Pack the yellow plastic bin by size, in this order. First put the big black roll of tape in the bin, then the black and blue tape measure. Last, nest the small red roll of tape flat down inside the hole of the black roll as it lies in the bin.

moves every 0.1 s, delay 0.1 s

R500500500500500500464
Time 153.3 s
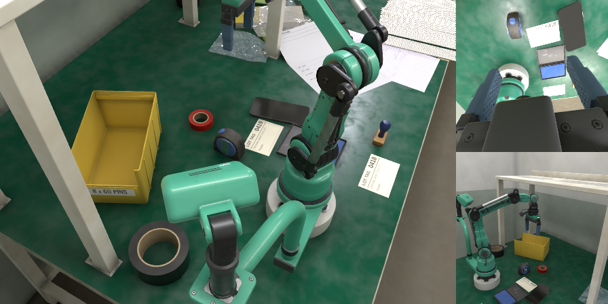C550 R505620424500600500548500588076

R498502495
R494506487
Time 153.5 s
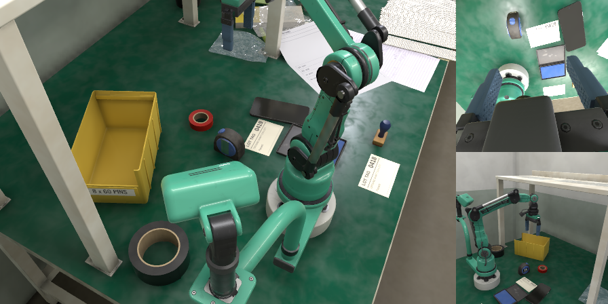C550 R505620424500600500548500588076

R489512476
R485517466500501500500
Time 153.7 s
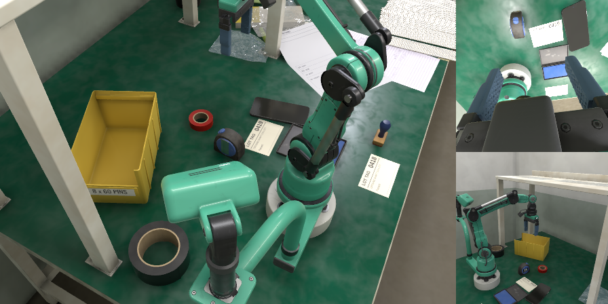C550 R503621420500600501548499588062

R483520460
R483521457499501500500
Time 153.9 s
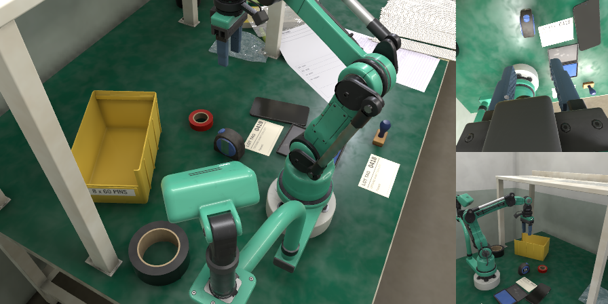C550 R499626412500600501548499587040

R483522457
R482523457
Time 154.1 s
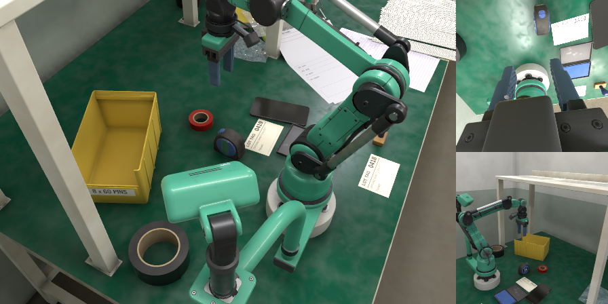C550 R496630403500600501549499587040

R481524457500501501500
R481524458
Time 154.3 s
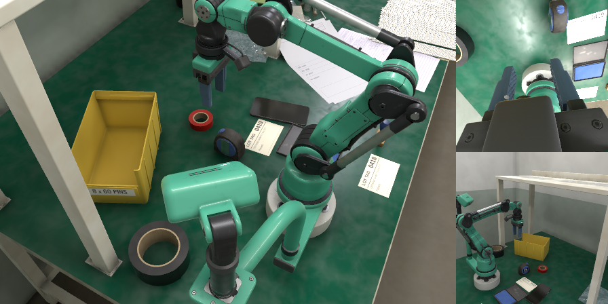C550 R492635394500600501549499587040

R480523458499501500500
R480522458499501500500
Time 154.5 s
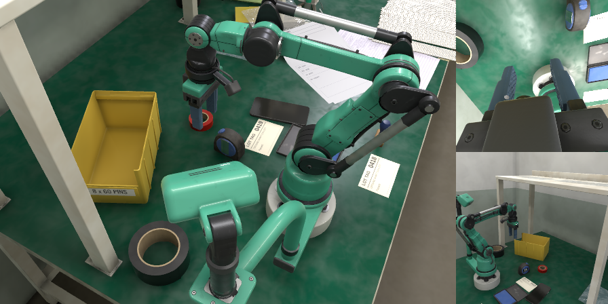C550 R488640385500600501550499587040

R480523457499501500500
R479525458499501500500
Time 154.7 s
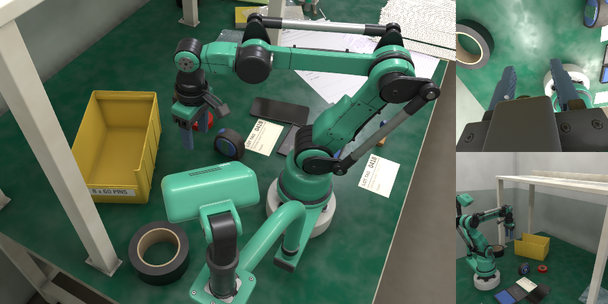C550 R484645376500600501550499586040

R479525460
R478526459499501500500
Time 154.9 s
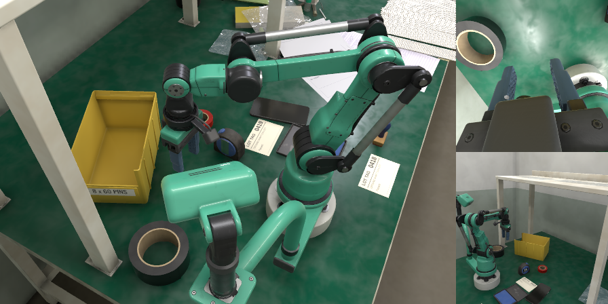C550 R479651367500600500551499586040

R479527461
R479529462500501501500
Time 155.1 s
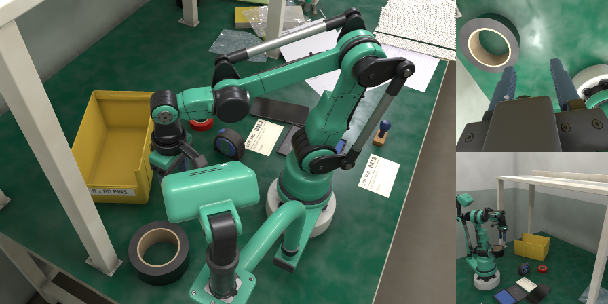C550 R475656358501600500551500586040

R482531465500501501500
R484535467
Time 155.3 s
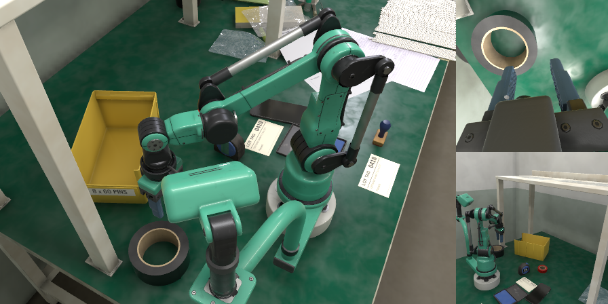C550 R471663350500600501552499585040

R488533476
R494527487
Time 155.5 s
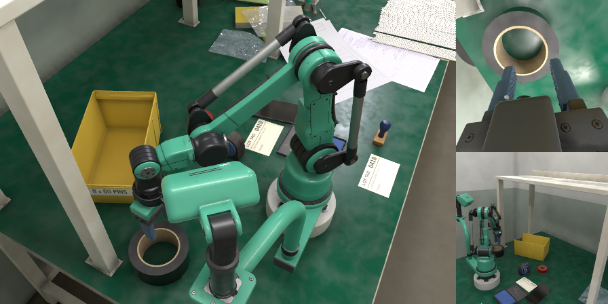C550 R467672343500600501552500585040

R498516495
hold
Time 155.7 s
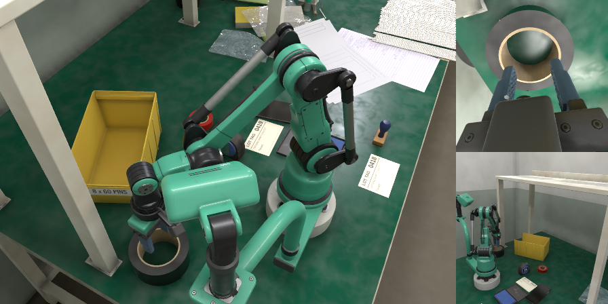C550 R467675342500600500552500585040

hold
R500501500
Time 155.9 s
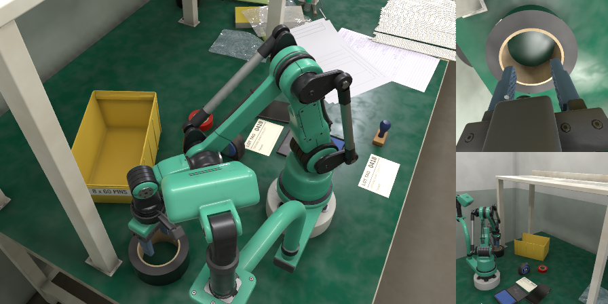C550 R467676342500600500552500585040

R499507500499501499500
R499512499
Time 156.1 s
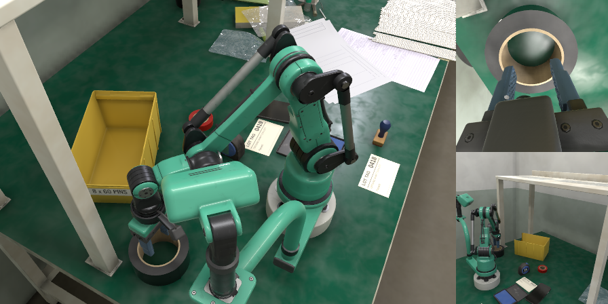C550 R467677342500600500552500585040

R500515499
R500517499
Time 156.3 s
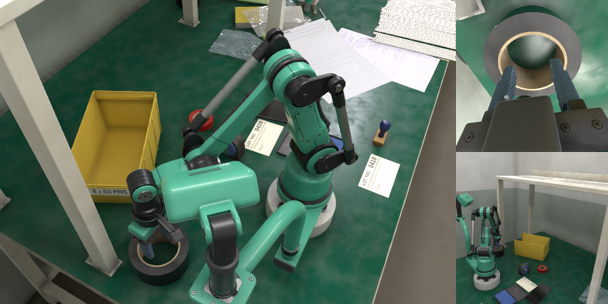C550 R467680341501600499553500585040

R500515500
R500511500500500500517
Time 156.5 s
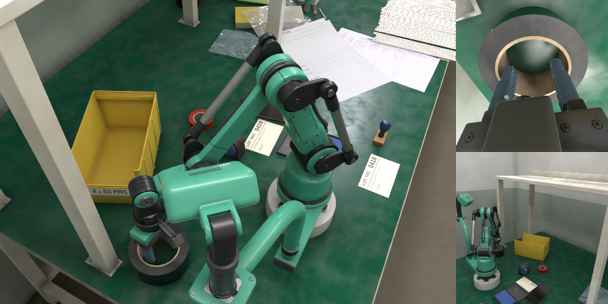C550 R467684341501600499553500585040

R500506500
R500502500
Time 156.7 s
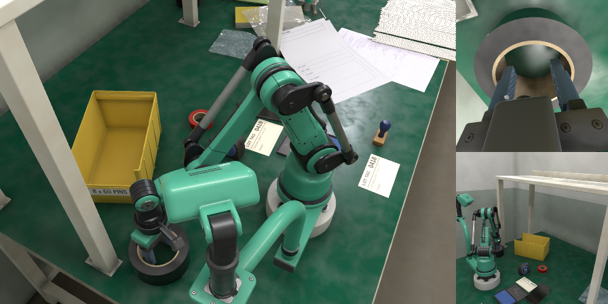C550 R467686341501600499553500585040

R500501500
hold
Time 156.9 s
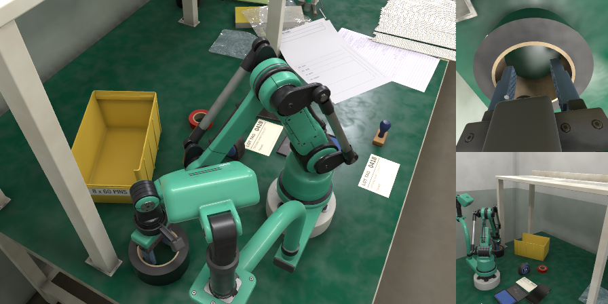C550 R467686341501600499553500585048

hold
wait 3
R501490502
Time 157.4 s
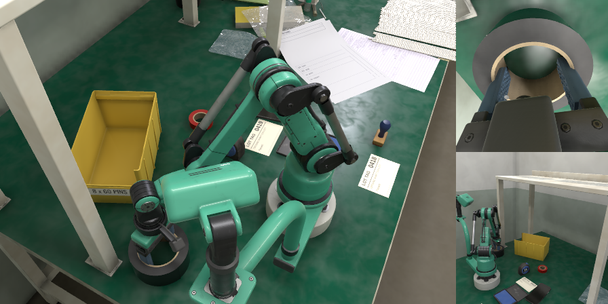C550 R467686341501600499553500585055

R502478504500501500500
R504466509500502500500
